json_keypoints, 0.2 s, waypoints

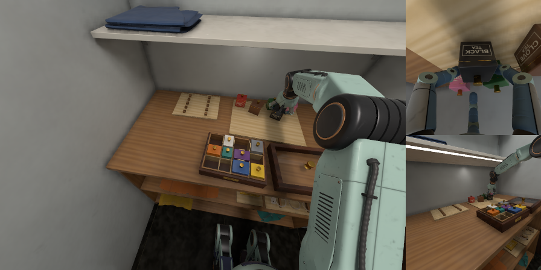R 713 -117 70, 44 -23 -86, 79 56 25, 68, tips 0 -32 147, 37 26 148, -41 24 146. Base. Camera 66 222 560, 62 10 -78, 16 -99 0
{"arm": {"points": [659.6, -89.3, 174.1, 678.5, -141.8, 59.2, 747.4, -92.7, 81.4], "thumb": [0.0, -32.4, 146.5], "index": [36.7, 26.1, 147.9], "middle": [-41.4, 24.0, 146.3]}, "base": [0.0, 0.0, 0.000]}

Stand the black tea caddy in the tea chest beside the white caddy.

{"arm": {"points": [659.6, -89.1, 174.1, 684.1, -137.6, 61.1, 741.7, -96.6, 79.6], "thumb": [0.0, -24.7, 144.5], "index": [30.0, 17.4, 146.4], "middle": [-41.8, 24.2, 146.3]}, "base": [-0.1, 0.1, 0.000]}
